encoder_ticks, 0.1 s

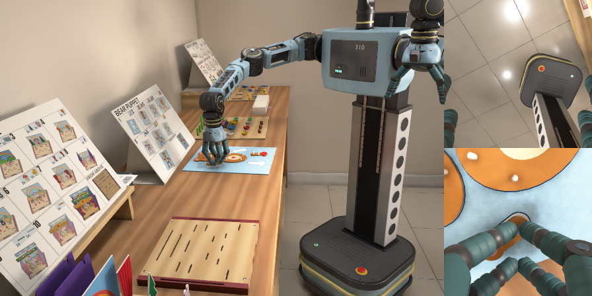R joints 86 20 -110 46 -77 72 100, 613 -205 812, 0 0 -100, -26 96 0, 0, tips 19 -8 132, 19 9 132, -19 6 131, -19 -7 131. L joints 117 86 -87 122 -72 114 -36, 342 356 1086, 0 0 -100, 24 -97 0, 112, tips 19 66 131, 19 -66 131, -19 -66 131, -19 66 131. Torso joints 662. Base. Camera 1304 817 1343, -54 -76 -37, -80 60 -7
3028,2272,792,2573,1168,2867,3184,0,19,-8,132,19,9,132,-19,6,131,-19,-7,131,3383,3030,1059,3431,1233,3348,1633,112,19,66,131,19,-66,131,-19,-66,131,-19,66,131,662,0,0,2048

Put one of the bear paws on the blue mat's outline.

3017,2267,791,2563,1166,2858,3180,0,19,-3,130,19,0,129,-19,3,129,-19,-2,130,3384,3030,1059,3432,1233,3348,1633,112,19,66,131,19,-66,131,-19,-66,131,-19,66,131,662,0,0,2048
